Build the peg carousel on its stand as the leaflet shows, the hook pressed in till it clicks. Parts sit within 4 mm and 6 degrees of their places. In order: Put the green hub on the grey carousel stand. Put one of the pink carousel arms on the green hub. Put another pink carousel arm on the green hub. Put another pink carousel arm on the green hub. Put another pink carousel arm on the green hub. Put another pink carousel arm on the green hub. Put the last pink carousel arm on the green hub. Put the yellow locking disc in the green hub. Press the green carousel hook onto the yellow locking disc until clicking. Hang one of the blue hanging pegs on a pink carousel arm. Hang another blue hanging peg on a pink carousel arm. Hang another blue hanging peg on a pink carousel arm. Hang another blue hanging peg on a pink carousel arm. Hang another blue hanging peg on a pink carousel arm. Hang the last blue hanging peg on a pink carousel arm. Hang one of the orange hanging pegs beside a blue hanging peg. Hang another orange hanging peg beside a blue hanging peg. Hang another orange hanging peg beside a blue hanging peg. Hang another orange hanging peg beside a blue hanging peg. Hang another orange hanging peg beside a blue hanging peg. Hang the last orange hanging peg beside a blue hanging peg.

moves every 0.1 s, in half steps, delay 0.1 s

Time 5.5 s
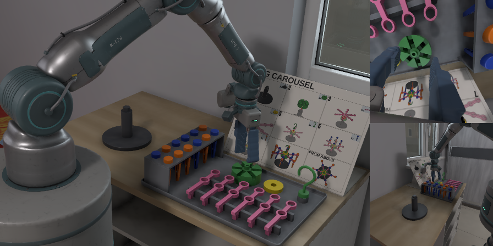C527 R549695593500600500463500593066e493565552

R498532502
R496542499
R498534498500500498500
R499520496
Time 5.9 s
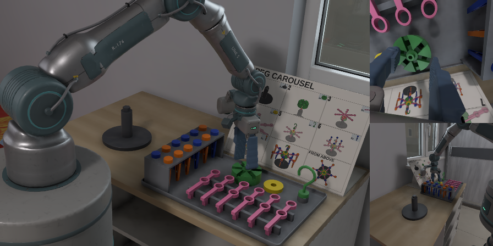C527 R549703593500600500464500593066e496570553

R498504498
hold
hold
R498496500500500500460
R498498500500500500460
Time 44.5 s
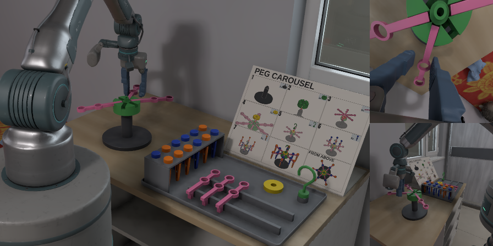C527 R457681665499600510401498516038e441560583

R498462500
R499436496
R513440474
R534462445500502500500
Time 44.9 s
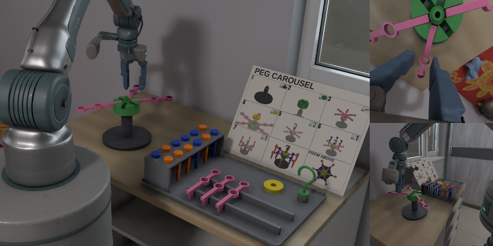C527 R457671663499599510401498515038e440554578

R558482415498506500500
R573490395496508499500
R579498384496508501500
R580504382496508501500
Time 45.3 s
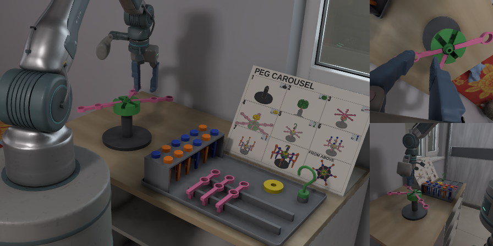C527 R472669643500600509402498520038e447545568

R580508380496508499500
R580508380496506499500
R580510382496506499500
R579514384496508499500
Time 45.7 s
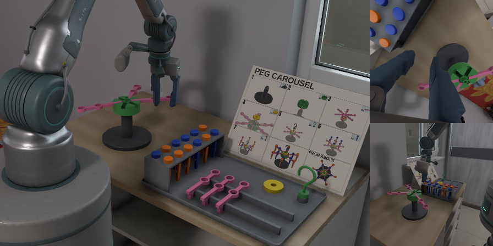C527 R489671619500600507403498525038e456539557

R579518384496508499500
R580520382494508499500
R579522384494508499500
R577524384496508499500
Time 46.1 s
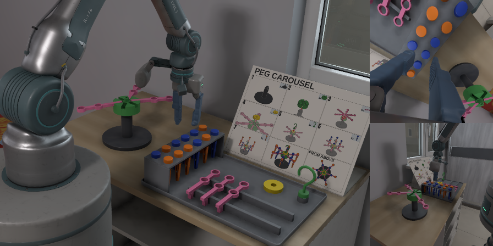C527 R506676594500600504405498531038e466537547

R577526386496508499500
R577530386496508499500
R577536388494508499500
R574544389494508499500
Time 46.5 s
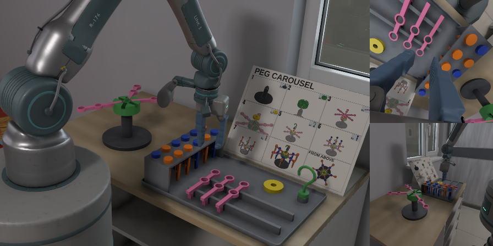C527 R523683570499600502407499536038e479540538

R571552397496506499500
R563560410496506497500
R541560438
R520554469
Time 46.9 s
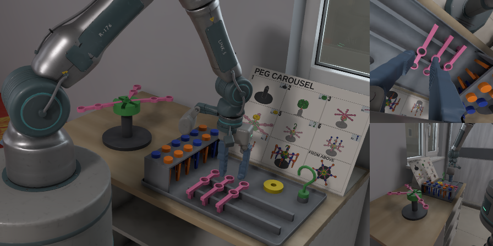C527 R536695552500600501408499540038e492548531

R506532489
hold
hold
hold
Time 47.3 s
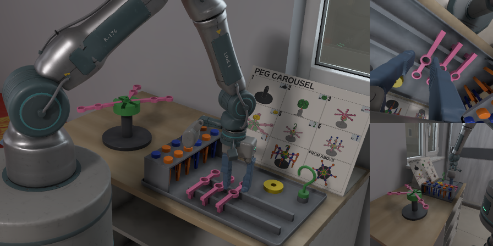C527 R537699551500600500408500540038e494551531

hold
hold
R498498502
hold
R496498501
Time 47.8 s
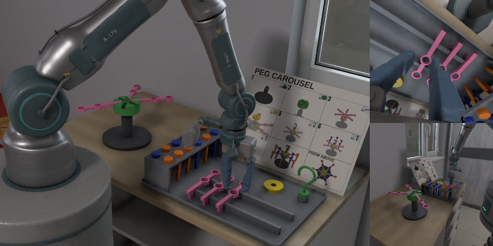C527 R537699551500600500408500540038e494551532

hold
hold
hold
R496512499
R494528499
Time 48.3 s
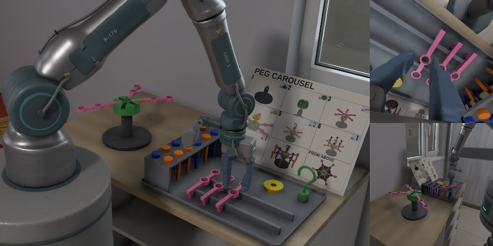C527 R537700551500600500408500540038e495552532

R496536497
R498532498
R498518498
hold
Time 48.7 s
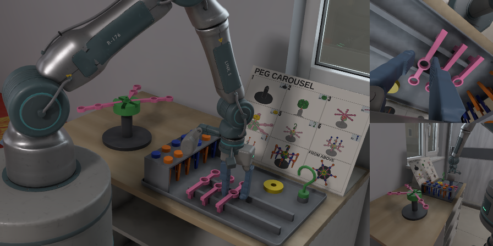C527 R536707551500600500408500540038e498557533

hold
R498498500
hold
R498498500500500500481
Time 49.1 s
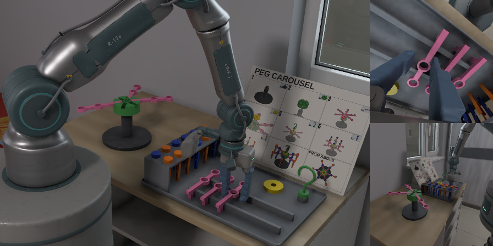C527 R537707551500600500408500540038e498557533

hold
hold
hold
hold
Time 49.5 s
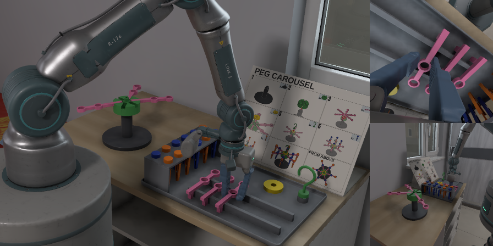C527 R537707551500600500408500540027e498557533

hold
R498478498
R498446498
R489420506500512500500
R472412521500534500500
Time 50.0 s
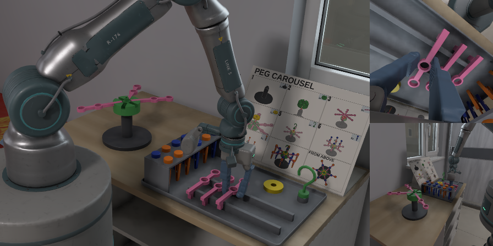C527 R537700551501600500409500540027e493550531

R454414541500558498500
R435420558500576498500
R421430569502584498500
R413440576503586496500
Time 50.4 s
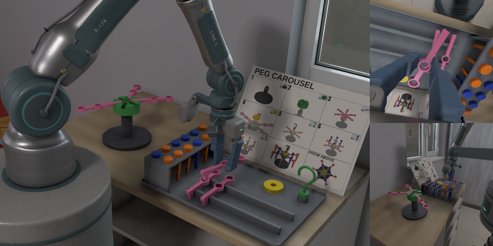C527 R526683560502600500436501577027e478538534

R411446578501588496500
R409452579501590496500
R407458579500588498500
R407460579500588498500
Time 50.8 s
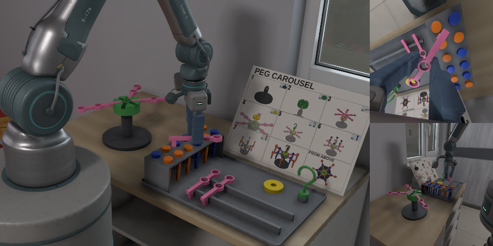C527 R507673577505600499495502600027e462531539

R406464583498588498500
R406468583498588498500
R404472583498588498500
R404474585498588498500
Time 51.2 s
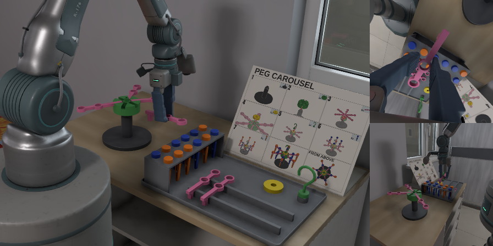C527 R487665594505600494556502583027e450529546

R402482584496588497500
R401488586496590499500
R408498581498578500500
R421512569500560502500
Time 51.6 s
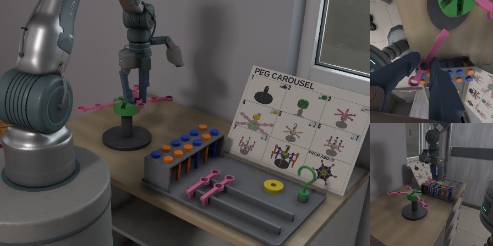C527 R466662612501599490595502532027e441533555

R443526547500538502500
R471538525
R490534508
hold
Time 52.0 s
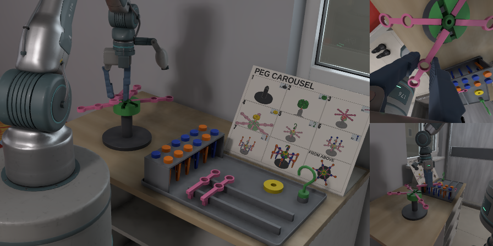C527 R456668621498599489599503510027e439538563

R501502496
hold
hold
hold
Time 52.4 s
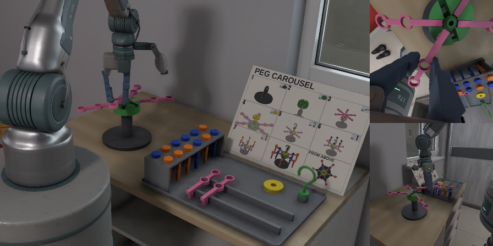C527 R456670621498599489599503510027e440538563

hold
R503496496
hold
hold
hold
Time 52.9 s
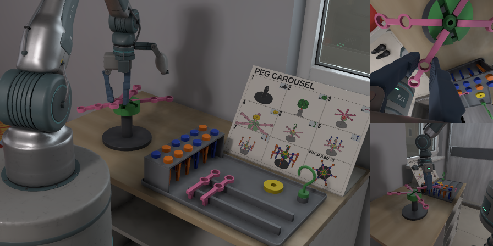C527 R456669621498599489599503510027e440538563

R502504498501500496500
R502512498501502494500
R500520498
R500524498
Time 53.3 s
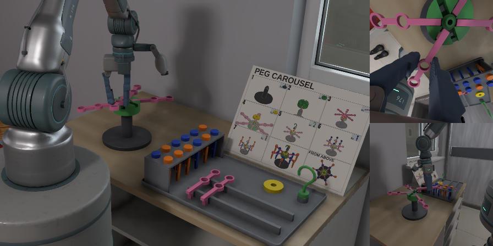C527 R457672621501599490600500509027e439539564

R502526498
R501526496
R501528496
R499526494
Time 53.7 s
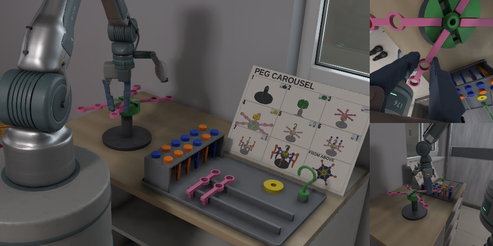C527 R457678621501599490600500509027e440542567

R500516498
R500504498
hold
hold
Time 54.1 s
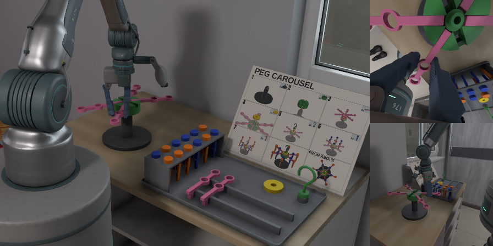C527 R457681621501599490600500510027e441543568

R500498498500500500510
hold
hold
hold
R500490498
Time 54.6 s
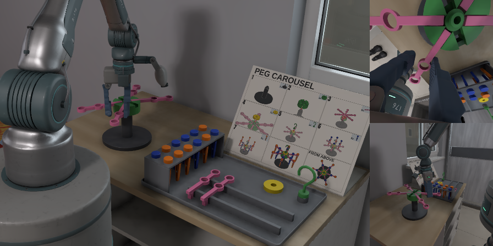C527 R457681621501599490600500510037e441543568

R502462498
R509436495500498500500
R522440481502486500500
R539464464502470500500
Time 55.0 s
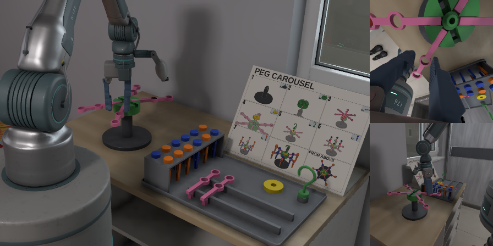C527 R458672621501599490599500511037e440538562

R563484442502446500500
R582496427502426502500
R590504416504414503500
R592510417504412503500
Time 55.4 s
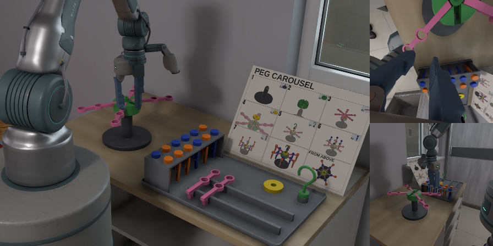C527 R472670608504600493585501552037e447533553

R590514416504412503500
R590518418502410502500
R590522418502410502500
R588524418501412504500
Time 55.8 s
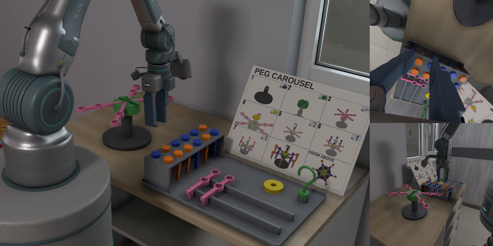C527 R492673591505600498536500593037e458532545

R586530418501412504500
R585534420502410502500
R583542423500410502500
R580548425498412502500
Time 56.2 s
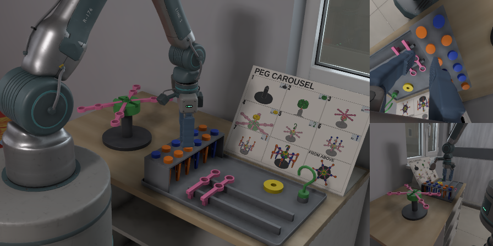C527 R511680574502600502472499596037e472537539

R573560432498414502500
R561566442498424502500
R537564464498452502500
R517552483498482500500
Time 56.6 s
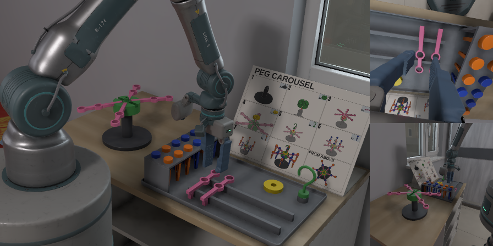C527 R526694560499600501424499565037e488547537

R503528496
R498508500
hold
hold
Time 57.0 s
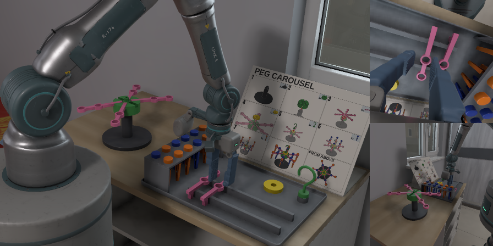C527 R527699559500600500422500562037e490550538

hold
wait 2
R494496501
hold
hold
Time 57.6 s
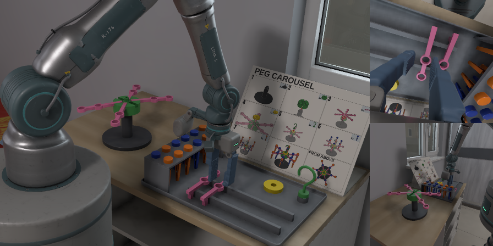C527 R527699560500600500422500563037e490550538

R498498500
hold
R498506500
R496522501500498500500
R496534499
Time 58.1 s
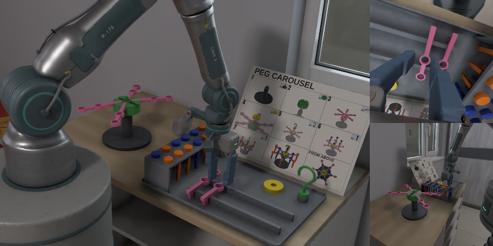C527 R527701560500600500422500562037e491551539

R498536498
R500526498
R500510498
hold
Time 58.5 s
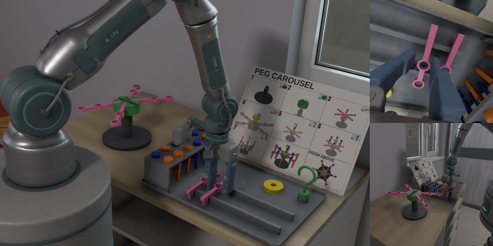C527 R527708560500600500421500562037e494556540

hold
hold
R498498500500500498482
hold
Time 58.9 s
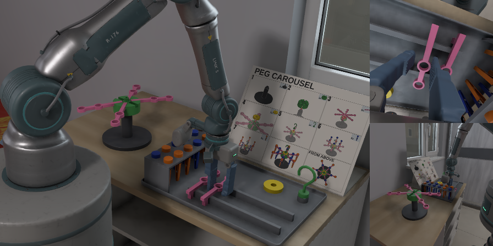C527 R527708560500600500421500562037e494556540

R498498500500500500500
hold
hold
hold
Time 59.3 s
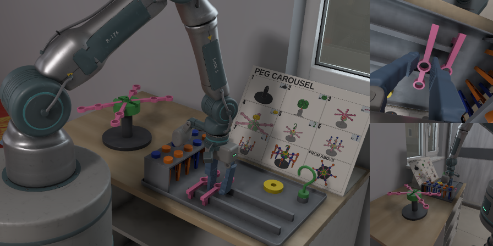C527 R527708560500600500421500562027e494556540

R496478499
R496446499
R488420510500494500500
R473412526500482500500
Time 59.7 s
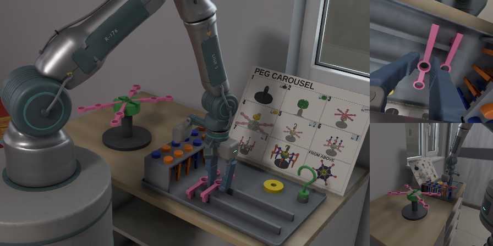C527 R527701560500600500421500562027e489549538

R453418549502470498500
R433426571502462498500
R420434585502456500500
R413442590502454500500
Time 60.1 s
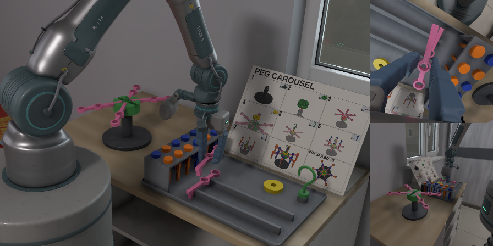C527 R516684572502600501409501542027e473538541

R411450592504454501500
R410456594506452501500
R410460596506452503500
R410462596504454503500
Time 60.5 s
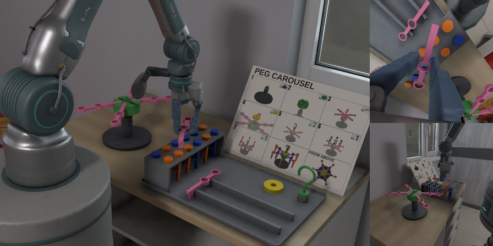C527 R497674591501600504400501508027e459533546

R408466597504454501500
R408470597504452501500
R408472597504452503500
R409474600506454503500
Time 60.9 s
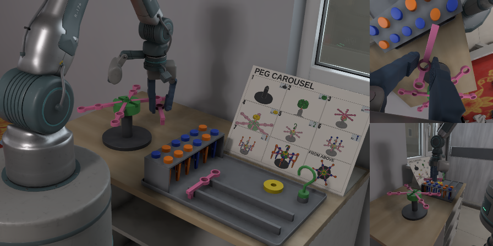C527 R478667612500600505403501474027e448532552

R407478599506454503500
R405482599503454505500
R407486601503452505500
R407492601503454505500
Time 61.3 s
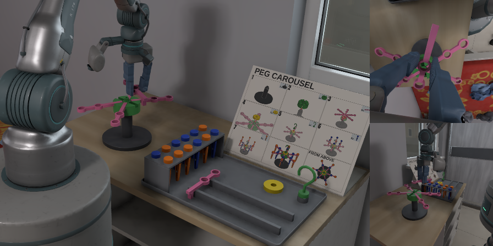C527 R458663633496600506418500443027e439537561

R412500594504460503500
R422512584504470503500
R443526561504480503500
R470538531
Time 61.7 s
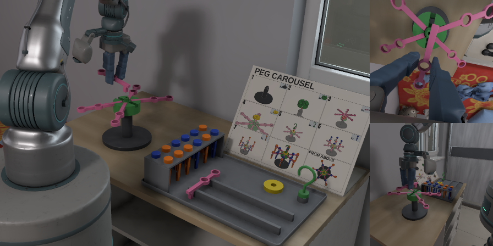C527 R440664652493600506435500424027e433545572

R492534509
hold
R502502498
R500498498
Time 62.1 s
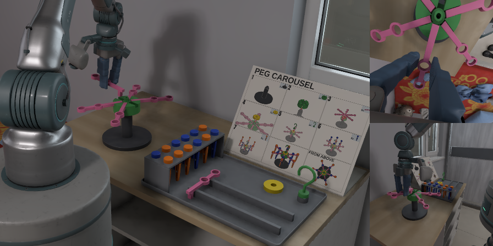C527 R437670654492599507437500422027e433548574

hold
hold
hold
R505498495
hold
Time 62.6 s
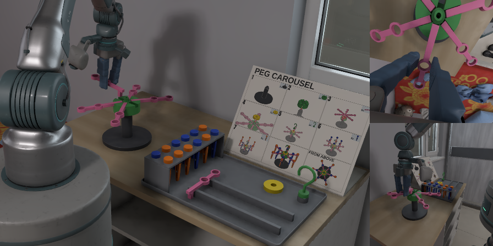C527 R437670654492599507437500422027e433548574

hold
hold
R499502496500498502500
R497508495497498504500
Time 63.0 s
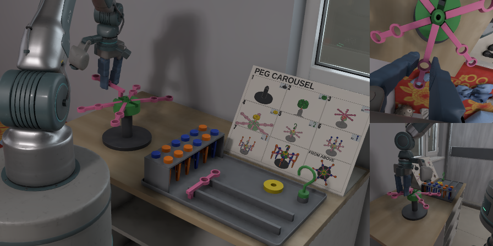C527 R438670654492599506437500422027e433548574

R497518495
R498524498
R501528496
R501528496
